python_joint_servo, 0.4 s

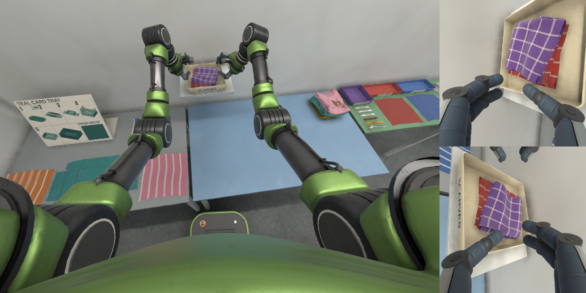R joints -5 55 61 26 -110 -12, 820 -38 1177, 58 59 -56, 67 5 74, 27, tips 0 -23 146, 12 22 147, -12 22 147. L joints -2 52 69 16 -112 1, 830 128 1174, 72 -28 -63, -68 -7 -73, 28, tips 0 23 146, 12 -22 147, -12 -22 147. Torso joints 685. Base. Camera 102 -3 1672, 47 -2 -88, -4 -100 0
right.servo_j([-0.084, 0.960, 1.058, 0.460, -1.921, -0.211])
right.gripper.move(0.027)
right.move_thumb(0.000, -0.023, 0.146)
right.move_index(0.012, 0.022, 0.147)
right.move_middle(-0.012, 0.022, 0.147)
left.servo_j([-0.039, 0.908, 1.204, 0.283, -1.960, 0.022])
left.gripper.move(0.028)
left.move_thumb(0.000, 0.023, 0.146)
left.move_index(0.012, -0.022, 0.147)
left.move_middle(-0.012, -0.022, 0.147)
torso.move(0.685)
base.move(0.000, 0.000, 0.000)

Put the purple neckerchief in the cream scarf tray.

right.move_middle(-0.012, 0.022, 0.146)
left.servo_j([0.005, 0.869, 1.263, 0.420, -1.994, -0.090])
